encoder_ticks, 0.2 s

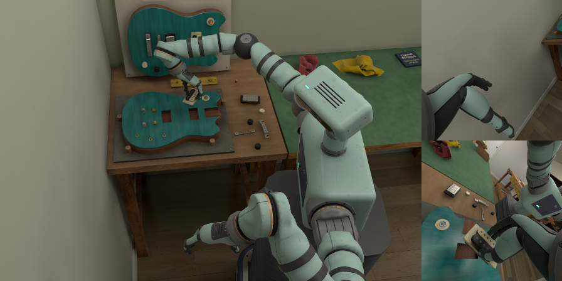R joints 91 71 -92 62 -116 150 -30, 461 -415 145, -1 0 -100, -93 37 1, 30, tips 13 17 105, 18 59 106, 4 61 106. L joints -10 112 65 110 146 -115 76, 348 343 415, 0 0 -100, -100 0 0, 81, tips 13 10 103, 18 -89 104, 3 -90 105. Torso joints 266. Base. Camera 345 726 1223, 2 -65 -76, -100 -6 2
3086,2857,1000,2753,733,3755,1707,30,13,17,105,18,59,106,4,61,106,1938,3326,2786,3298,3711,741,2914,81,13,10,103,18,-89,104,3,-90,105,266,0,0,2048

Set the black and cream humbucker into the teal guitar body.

3101,2847,967,2783,712,3738,1641,15,15,41,98,17,44,101,4,53,103,1938,3325,2786,3299,3711,741,2914,81,13,10,103,18,-89,104,3,-90,105,266,0,0,2048
